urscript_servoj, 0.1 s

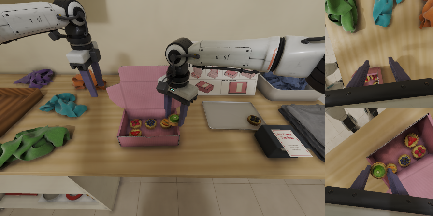R joints 102 13 -105 77 -76 82 -77, 510 -45 112, 0 -1 -100, 67 75 -1, 55. L joints 109 26 -115 52 -69 89 -68, 610 273 184, 1 4 -100, 100 -1 1, 64. Torso joints 371. Base. Camera 153 1 505, 73 1 -69, 1 -100 0
servoj([1.7745, 0.2327, -1.8292, 1.3460, -1.3285, 1.4239, -1.3431]) # right
rq_move(145) # right
servoj([1.9073, 0.4497, -2.0034, 0.9087, -1.2002, 1.5544, -1.1877]) # left
rq_move(127) # left
set_torso([0.371])
set_base([0.000, 0.000, 0.0000])

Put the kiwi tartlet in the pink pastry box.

servoj([1.7437, 0.0366, -1.8038, 1.1806, -1.3228, 1.4338, -1.3069]) # right
rq_move(148) # right
servoj([1.9076, 0.4510, -2.0031, 0.9102, -1.1999, 1.5538, -1.1875]) # left
set_base([0.000, 0.000, 0.0002])
